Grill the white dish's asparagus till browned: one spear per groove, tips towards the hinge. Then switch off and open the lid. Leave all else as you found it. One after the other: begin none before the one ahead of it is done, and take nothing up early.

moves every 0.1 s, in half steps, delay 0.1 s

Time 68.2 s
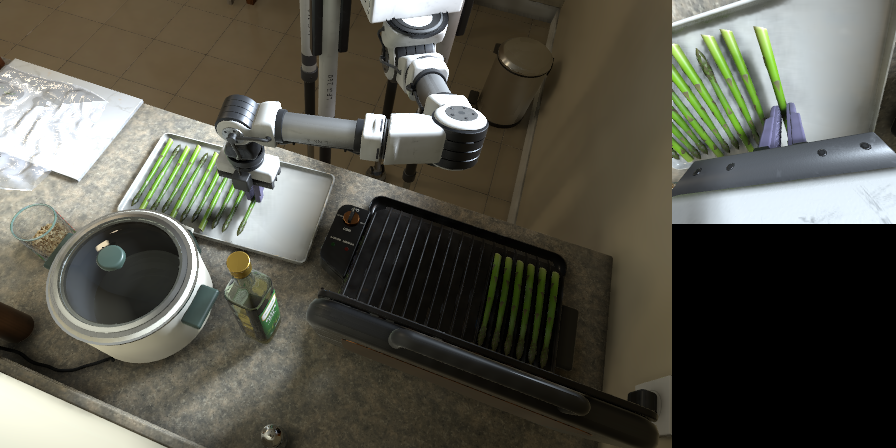C560 R465701380500600499596500471009e559643375

R619448435500504500500e613500528
R620454433498504501500e607506533
R622464431e601510538
R624478430498502499500e597514541
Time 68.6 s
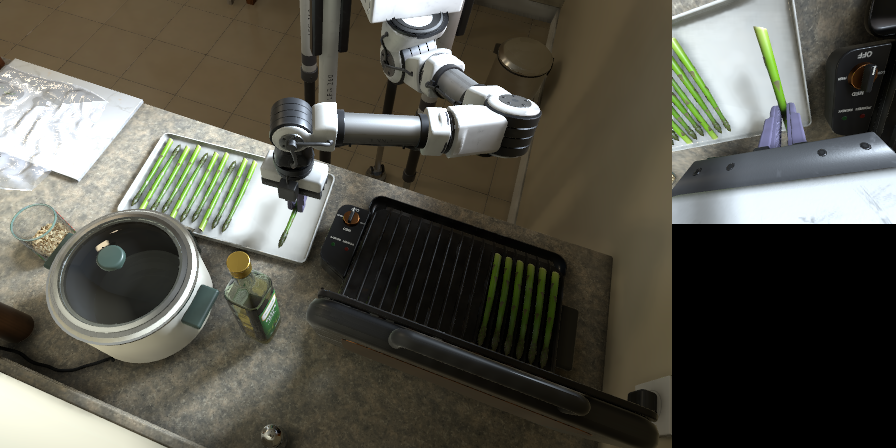C560 R488691366499600499595501469009e581644382

R626488430498504499500
R626498430
R627502429498504499500
R627502429
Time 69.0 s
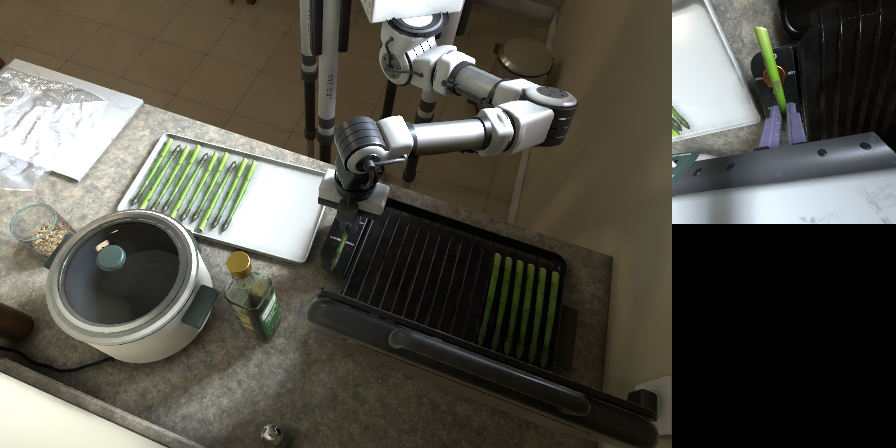C560 R513689352498600498594501467009e598648390

R627502429498502499500
R626502430498502499500
R626504430496504499500e540492543
R626502430e529488536
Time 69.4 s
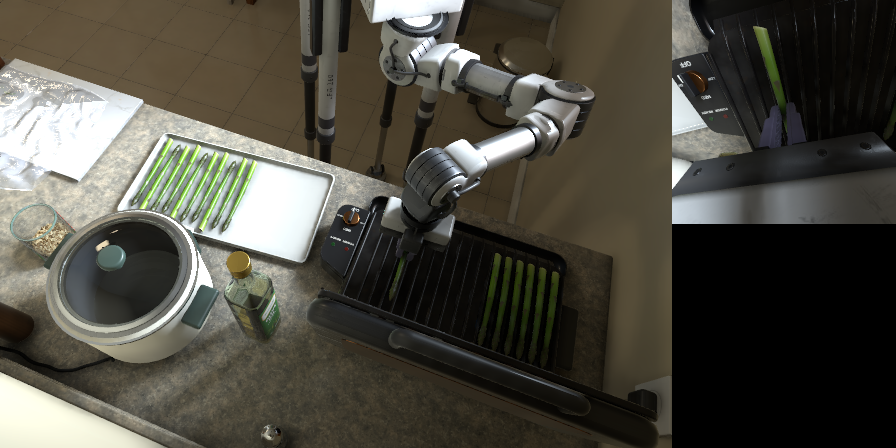C560 R541690336498600496593501464009e608651398

R622500431
R604502443
R579504456
R543500475498502499500
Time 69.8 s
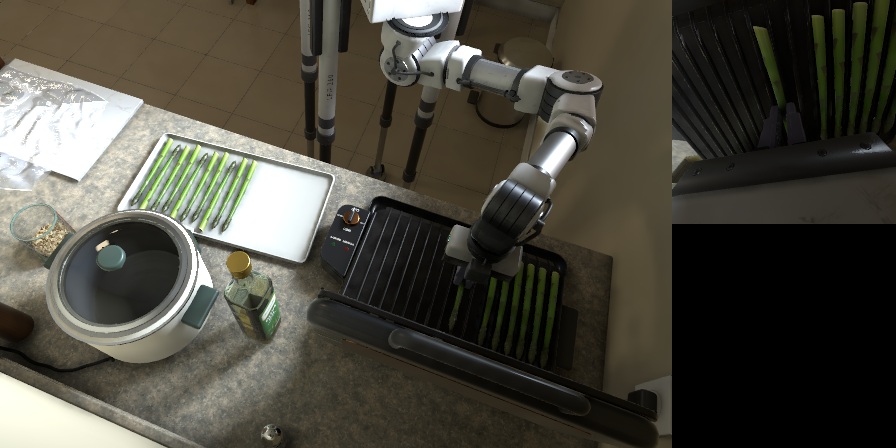C560 R561690325498600496593501464009e611651402

R515500490
hold
hold
R500502500
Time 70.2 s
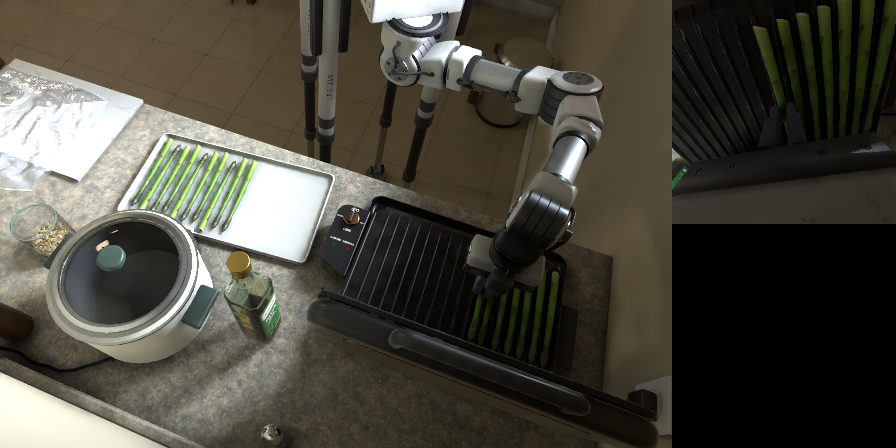C560 R565690323498600495593500463009e611652402

R500506500500498500500
R501510502
R501512502500498500500
R501512502500498500500
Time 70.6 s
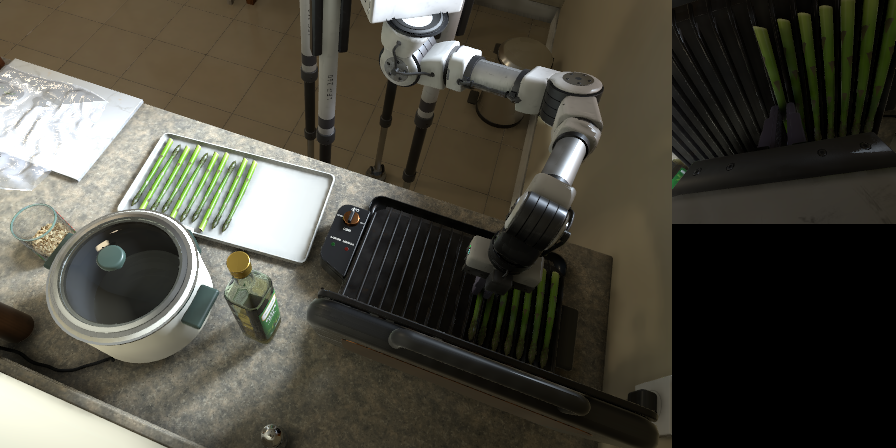C560 R565692323498600495593500464009e612652402

R502512501
R500512500
R500512500
R500510500500500500504
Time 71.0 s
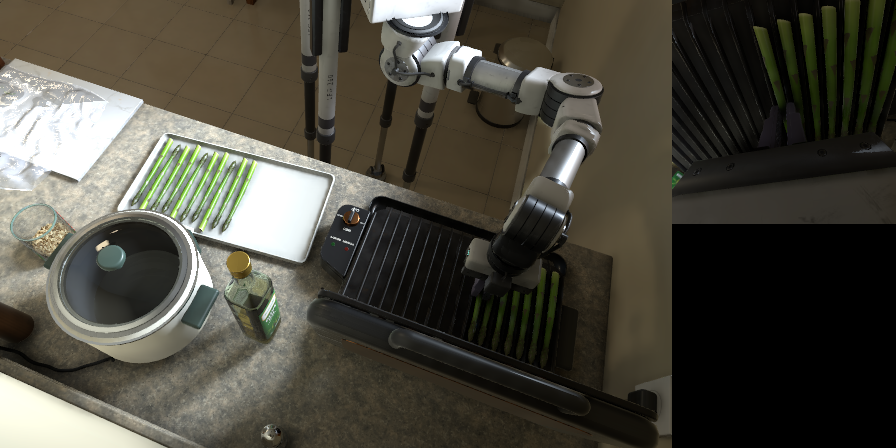C560 R565694323498600495593500464009e612654402

hold
hold
hold
hold
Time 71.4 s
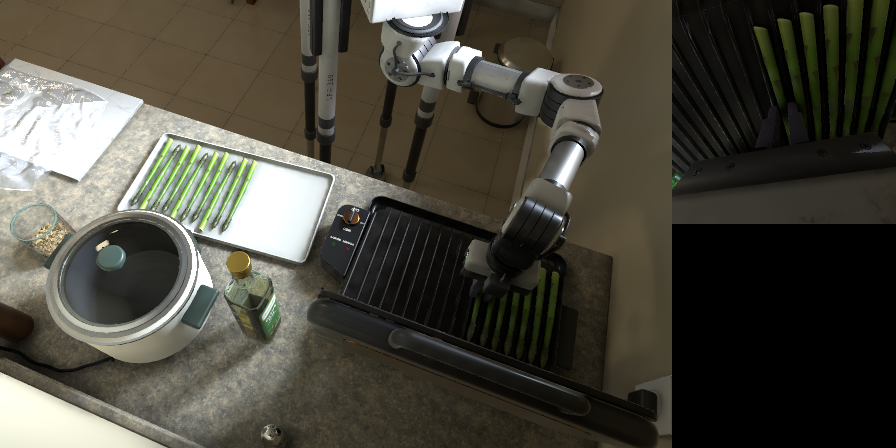C560 R565695323498600495594500465013e612654402

hold
R486478506
R468458516
R433460537
R403482553
R382496564502498501500
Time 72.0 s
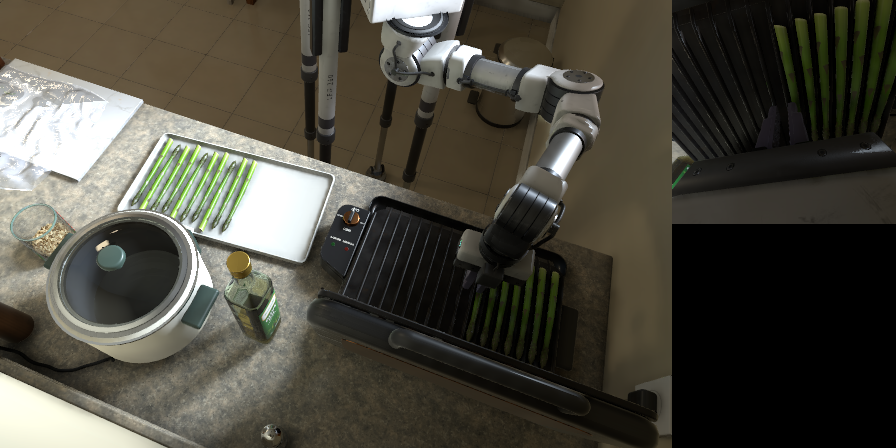C560 R553688330498600495594500465013e610650402

R379500565502498499503
R379500567502498499500
R379500567502498501500
R379500565502498501500
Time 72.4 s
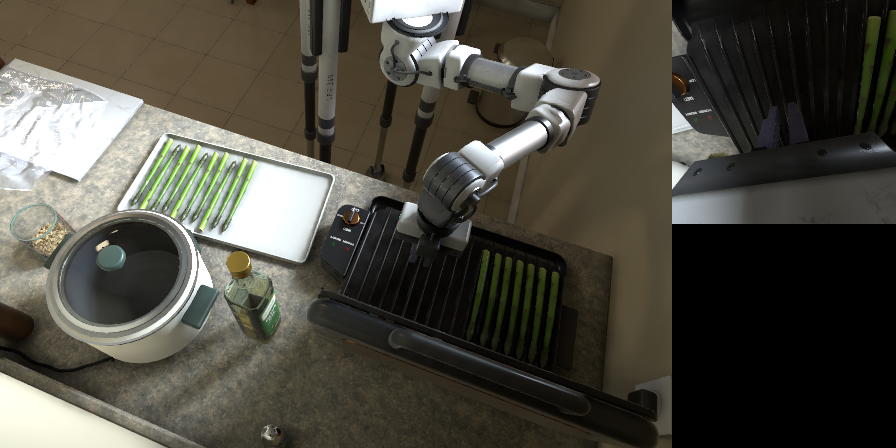C560 R532688341499600496594499466016e603645397

R379500565504498501500
R379500565504498501500
R379502565502498501500
R379508567502498501500e421482458
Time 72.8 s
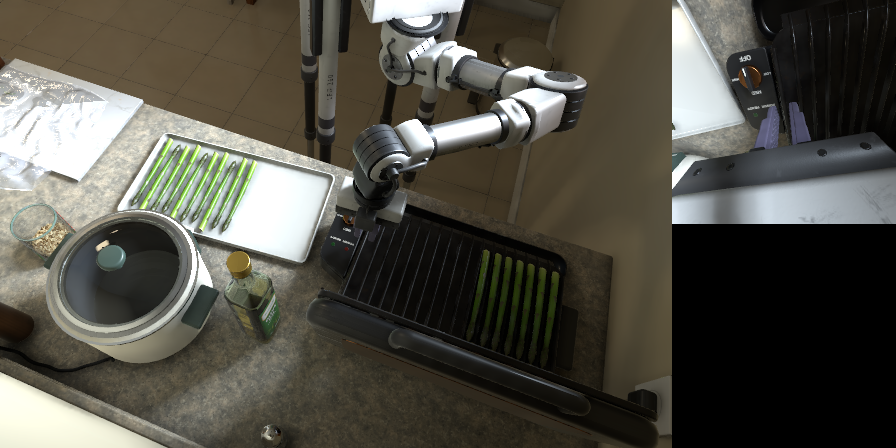C560 R508688355499600498595500467016e591640389

R379514565502498501500e413508448
R382524564502496501500e408528444
R384532562e402524451
R386540563502498501500
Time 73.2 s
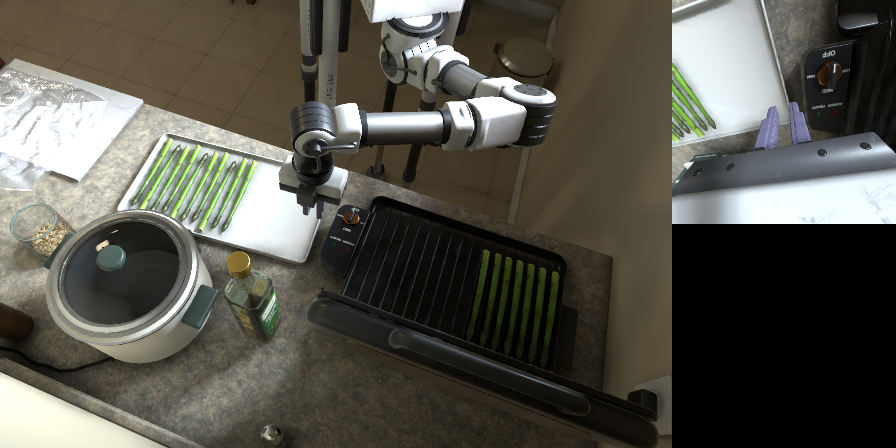C560 R485692368500600498595500469016e572643378

R386542563502498501500
R387546561
R392544558
R408538550
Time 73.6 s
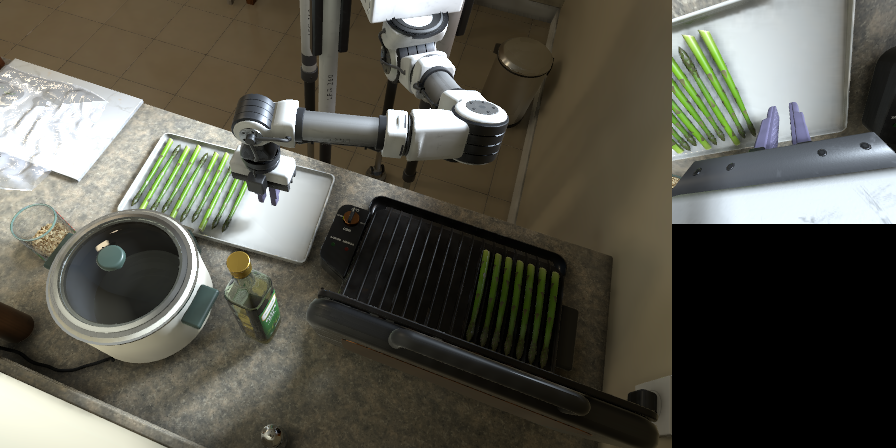C560 R459702382500600500596500470016e550644374

R431528536
R463516520
hold
R500500500
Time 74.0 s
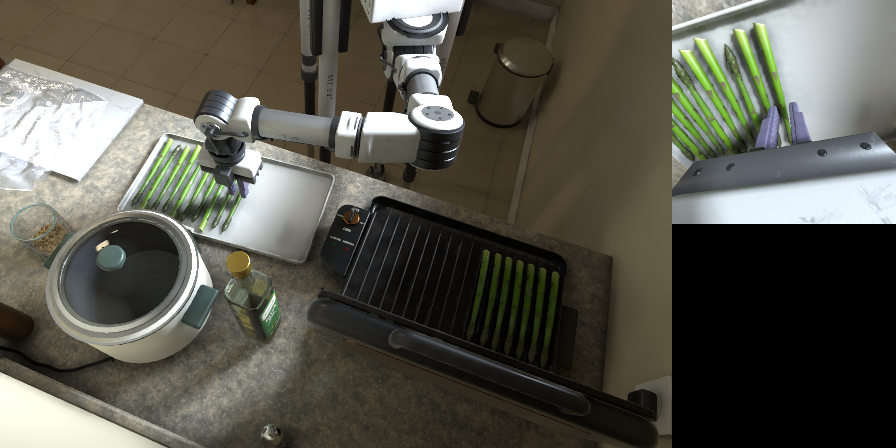C560 R450706387500600500596500470016e540645373

hold
hold
R500502500
R501504502
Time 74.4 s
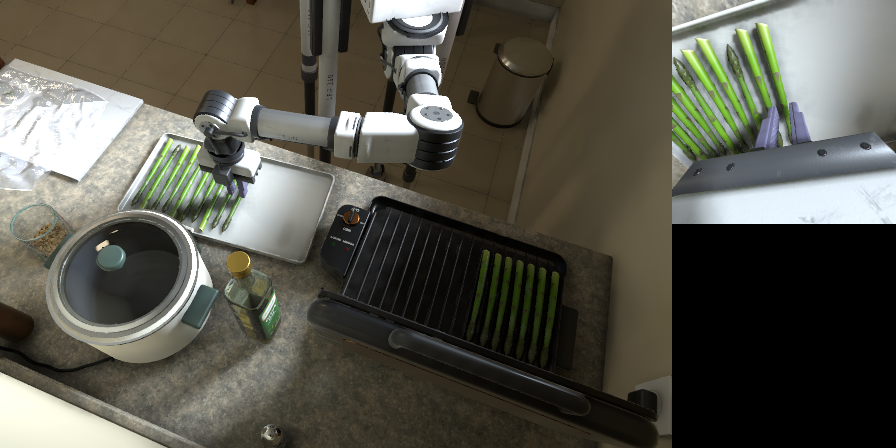C560 R450706387500600500596500470016e540645373

R503508505
R503510505
R503510505
R501510502
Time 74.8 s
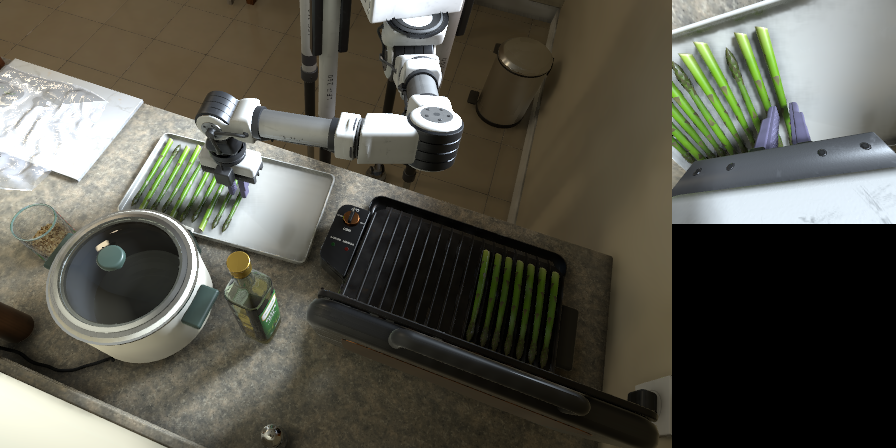C560 R451707388500600500596500470016e541645373

R502510501
R501510498
R501510498
R500510500
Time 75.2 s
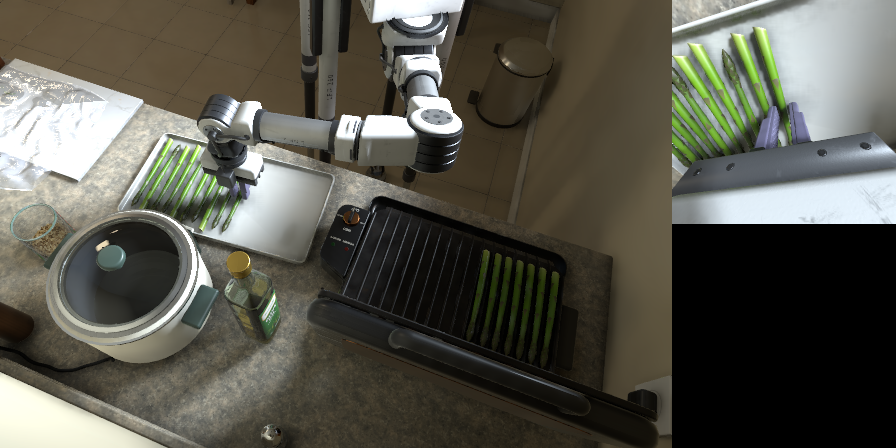C560 R451709388500600500596500470016e541646373

R499508502
hold
hold
R500500500502500501497
hold
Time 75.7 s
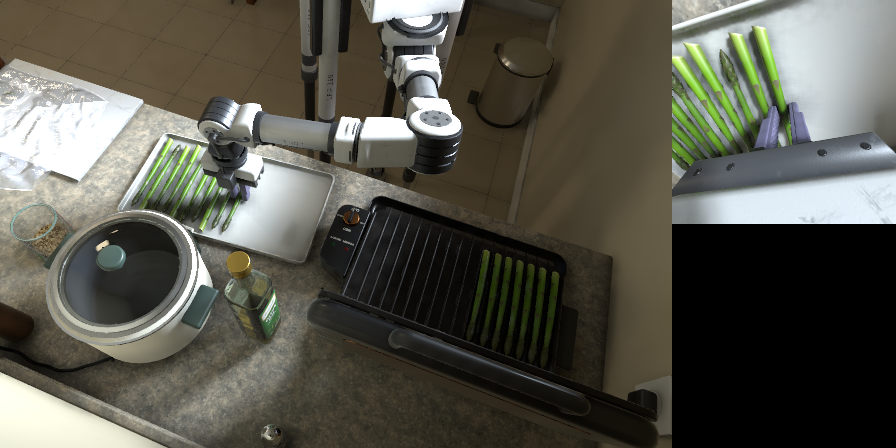C560 R451710388500600500595500470016e541647372

hold
hold
hold
R500500500500500500497
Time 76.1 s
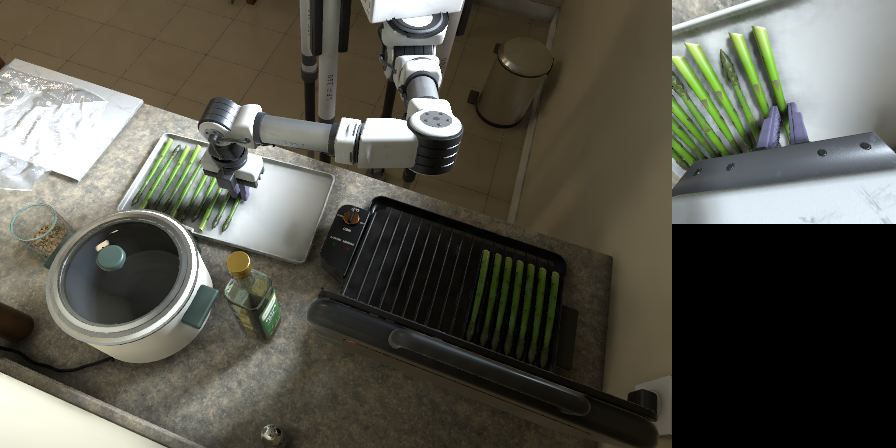C560 R451710388500600500596501470013e541647372

hold
R500500500500500500497
hold
hold
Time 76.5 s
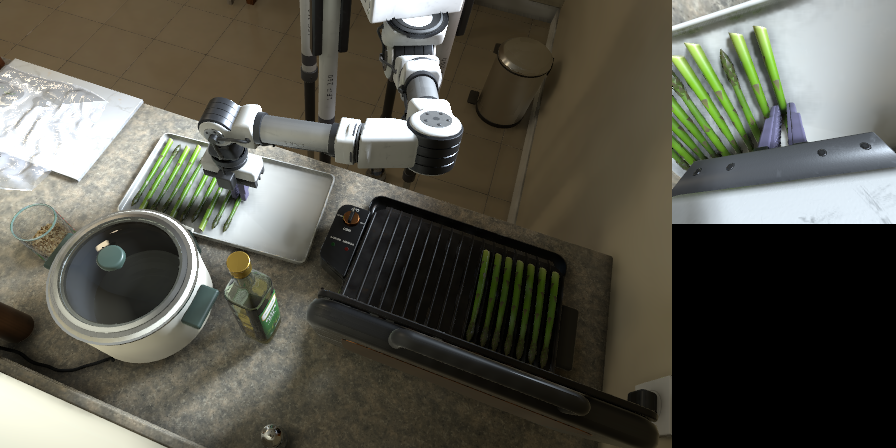C560 R451710388500600500596501470009e541647372

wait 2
R512474493
R530448484
R567436463498500499500
R599444445e601488511
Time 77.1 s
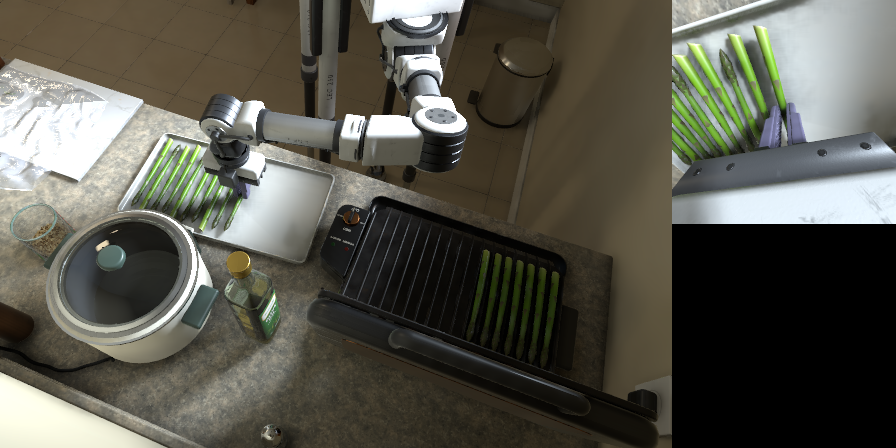C560 R455704386499600500596501470009e548643374

R618452432498502499500
R620454431
R622458431500504500500
R622462431498504499500
